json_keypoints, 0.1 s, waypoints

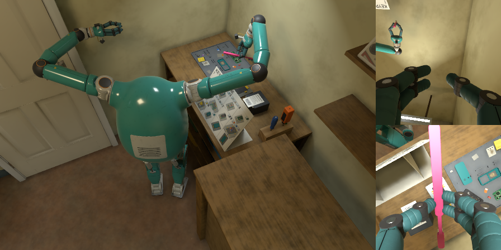R 328 -492 1161, 2 28 -96, 100 0 2, 7, tips 0 -12 145, 12 12 146, -12 12 146. L 439 213 1281, 35 -94 -1, 94 35 -1, 22, tips 0 20 146, 12 -19 147, -12 -19 147. Base. Camera -963 -266 2275, 58 4 -82, 3 -100 -3
{"right": {"points": [325.4, -525.8, 1276.1, 314.7, -491.8, 1160.7, 341.4, -491.8, 1161.4], "thumb": [0.0, -11.7, 144.8], "index": [11.5, 12.1, 146.1], "middle": [-11.5, 12.2, 146.1]}, "left": {"points": [397.2, 324.9, 1282.5, 459.0, 219.9, 1280.7, 419.3, 205.1, 1281.2], "thumb": [0.0, 20.3, 145.8], "index": [11.5, -19.2, 147.1], "middle": [-11.5, -19.4, 146.7]}, "base": [0.0, 0.0, 0.000]}

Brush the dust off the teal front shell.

{"right": {"points": [324.4, -526.1, 1276.7, 317.4, -492.1, 1161.4, 337.4, -492.1, 1161.9], "thumb": [0.0, 13.4, 130.3], "index": [11.5, -8.8, 136.1], "middle": [-11.5, -8.7, 136.2]}, "left": {"points": [397.2, 324.4, 1283.8, 458.3, 219.1, 1280.7, 418.5, 204.5, 1281.4], "thumb": [0.0, 20.4, 145.8], "index": [11.5, -19.3, 147.1], "middle": [-11.5, -19.3, 147.1]}, "base": [6.3, 1.3, 0.074]}
